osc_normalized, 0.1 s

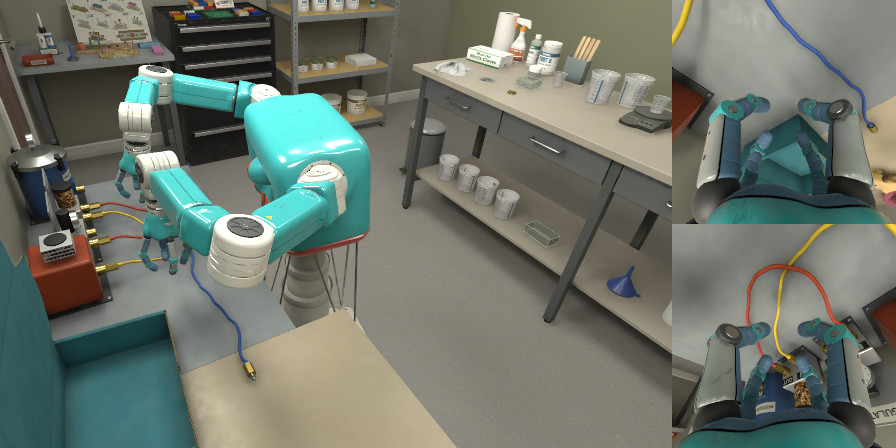R 450 -55 130, 15 -9 -98, 97 19 13, 44, tips 0 -29 123, 29 0 123, 0 29 123, -29 0 123. L 399 251 123, 7 12 -99, -98 -18 -9, 44, tips 0 29 123, 29 0 123, 0 -29 123, -29 0 123. Base. Camera 352 1062 768, -32 -75 -58, -93 35 5

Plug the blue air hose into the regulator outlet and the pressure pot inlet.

[-0.060, 0.070, 0.000, 0.007, 0.000, -0.119, 0.30, 0.000, 0.000, 0.000, 0.000, 0.000, 0.000, 0.000, 0.000, 0.000, 0.000, 0.000, 0.000, -0.073, 0.143, -0.001, -0.002, -0.005, 0.120, 0.28, 0.000, 0.000, 0.000, 0.000, 0.000, 0.000, 0.000, 0.000, 0.000, 0.000, 0.000, 0.000, 0.000, 0.000, 0.000]
